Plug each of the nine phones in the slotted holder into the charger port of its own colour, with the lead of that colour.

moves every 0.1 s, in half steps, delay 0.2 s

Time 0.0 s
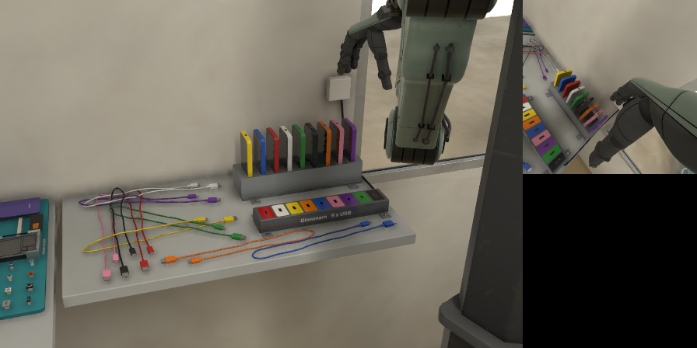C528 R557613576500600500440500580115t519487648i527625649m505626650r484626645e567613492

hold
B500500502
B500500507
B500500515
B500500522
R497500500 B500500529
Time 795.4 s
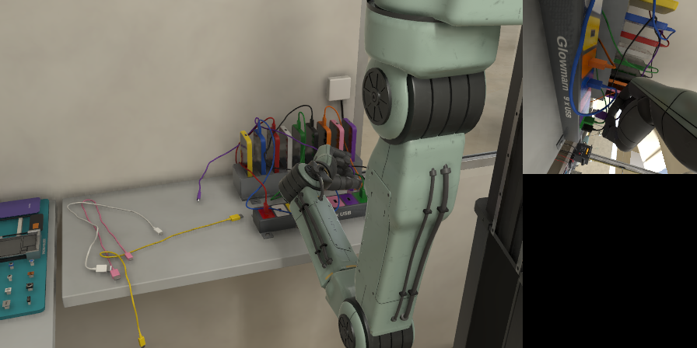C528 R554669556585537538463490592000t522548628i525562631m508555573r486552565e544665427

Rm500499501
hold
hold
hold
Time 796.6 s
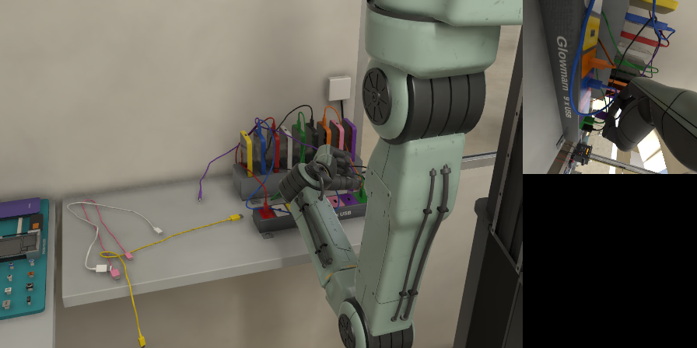C528 R554669556585537538463490592000t523548628i526562631m508554575r486552567e544665427

R497500500501538499500t502516491i503484489m500500501
R497500500503554500500
R497500500504562501500t503518489i504482487
R499500499504564501500t504522486i505479484
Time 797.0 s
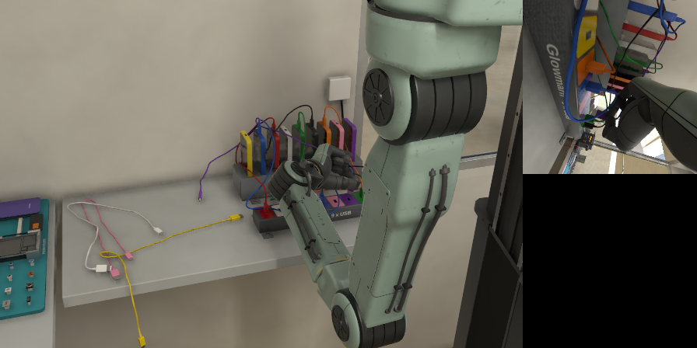C528 R554669556590537524479489597000t523548628i526562631m508554575r486552567e541664434

R500500497501560501500t504525483i505476481
R500500497501556501500t505527481i506474478
R501506496501550499500t505529479i507473476
R498500506505548497500
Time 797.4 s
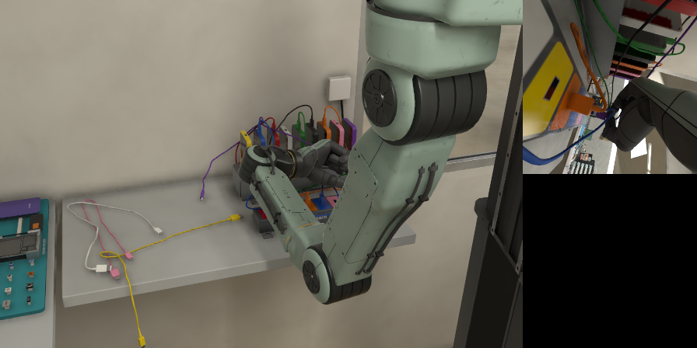C528 R553668554591537483524486596000t522548628i525562631m508554576r486552567e530656456

R497504516505546497500
hold
R494498513501504493500
hold
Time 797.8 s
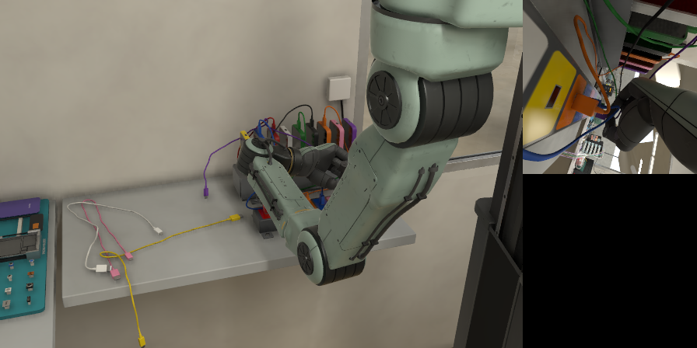C528 R554674550586542470534498594000t521550628i525562631m508554576r486552567e529653461

R497472513
R505502497504516477500t507527480
hold
hold
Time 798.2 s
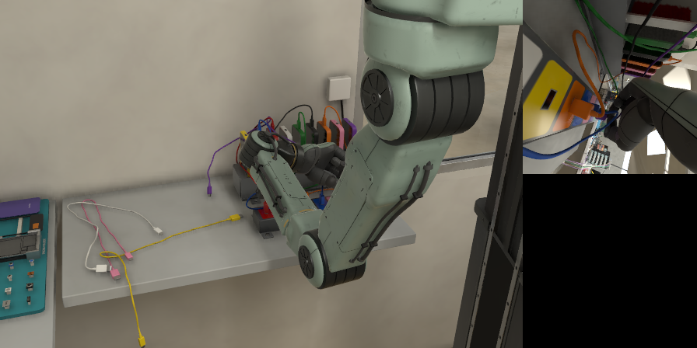C528 R553673552585545472531499595000t520550628i525562631m508554576r486552567e529654460

hold
hold
hold
hold
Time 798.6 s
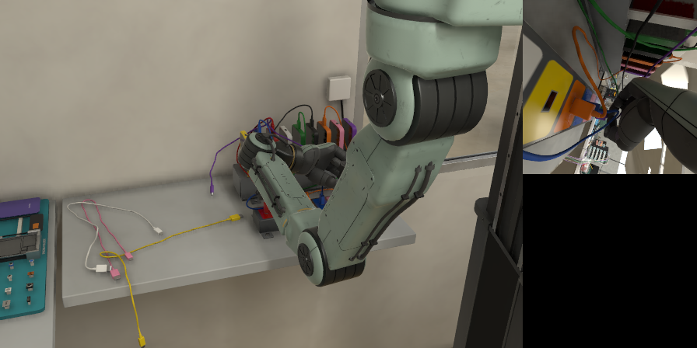C528 R553673551585544471533498594000t520550628i525562631m508554576r486552567e529654460

hold
hold
hold
hold
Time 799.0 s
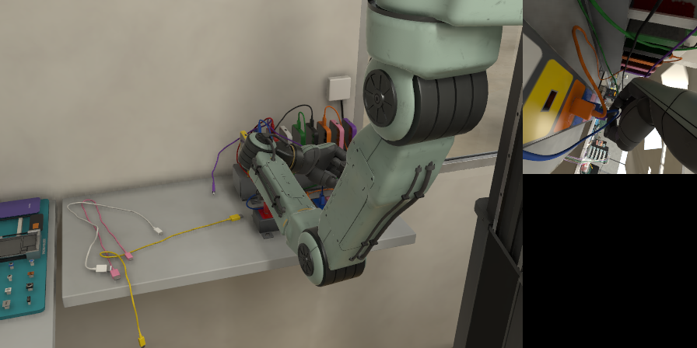C528 R553673551585544471533498594000t520550628i525562631m508554576r486552567e529653460

hold
hold
hold
hold
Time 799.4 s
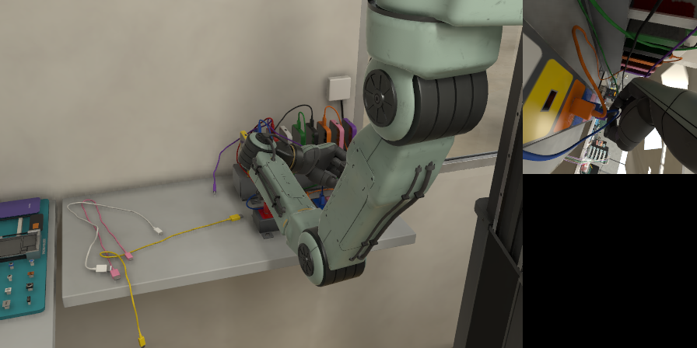C528 R553673551585544471533498594000t520550628i525562631m508554576r486552567e529654460

hold
hold
hold
R503502500
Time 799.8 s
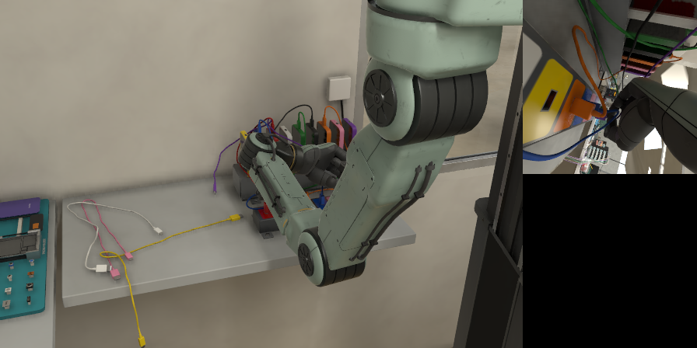C528 R553673551585544471533498594000t520550628i525562631m508554576r486552567e529654460

R501494499
R501484499
R501478499
R500480497
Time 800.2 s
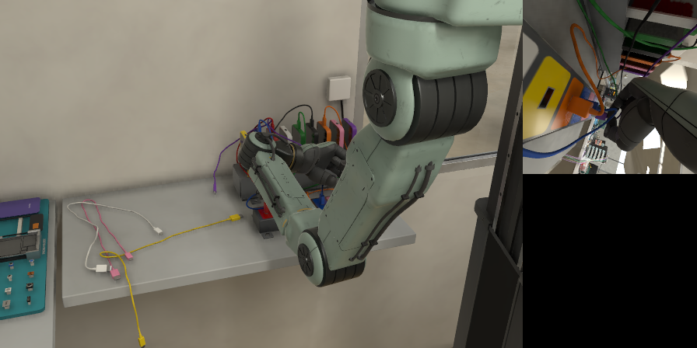C528 R553671551585543471533498594000t520550628i525562631m508554576r486552567e529654460

R500484497t507526481i507474478
Rt506522485i506476482m500501498r500500499
R500498500t505519488i505480485m500501497r500501497
Rt505515491i504483489
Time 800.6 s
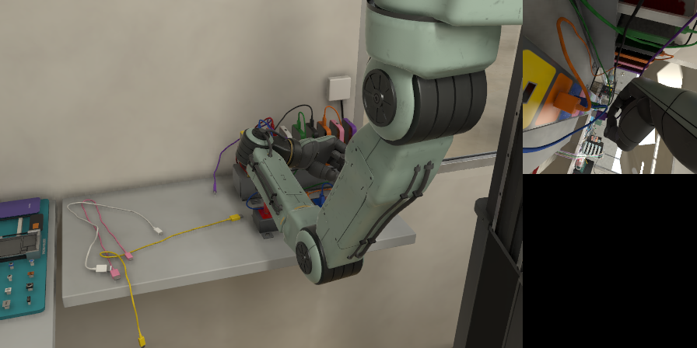C528 R554667551586540470535496594000t520550628i525562631m508554576r486552567e528653461

Rt504513493i503485491m500500499r500500499
Rm500500501r500500501
Rm500500502
Ri503485490r500500502
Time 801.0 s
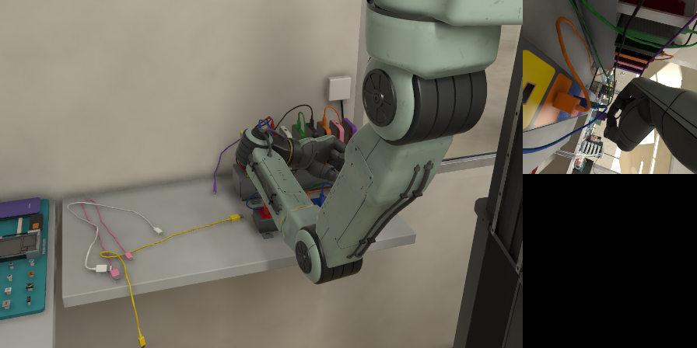C528 R553667551587540469535496594000t520549628i525561631m508555573r486552565e528653461

hold
R500500500500502500500
R500502500502508494500
R501502501505514488500
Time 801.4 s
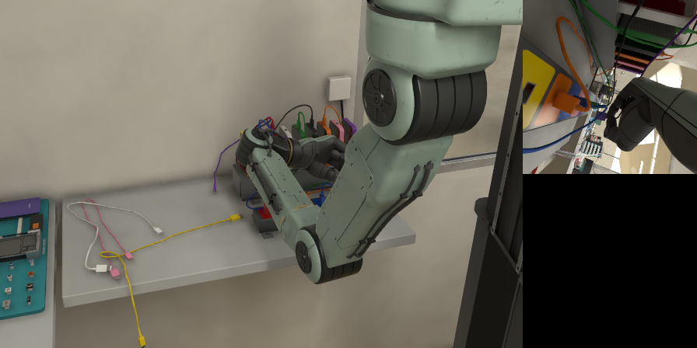C528 R554667551587540469535496594000t520549628i525561631m508555575r486552567e528653461

R500500506508518491500
R500498508509522492500t505516490i504483487
R503498508511524494500t505518489i504481486
R503502508511524494500
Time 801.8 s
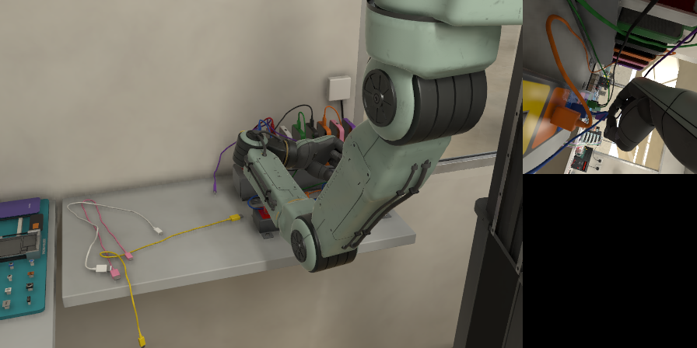C528 R554667551585536461545489589000t520549628i525561631m508555575r486552567e526650465

R503508505507518495500t505519488i504480485
R502512504504510498500t506522486i505478483
R501512501503504500500
R501508499t505518489i504481486m500500499r500500499
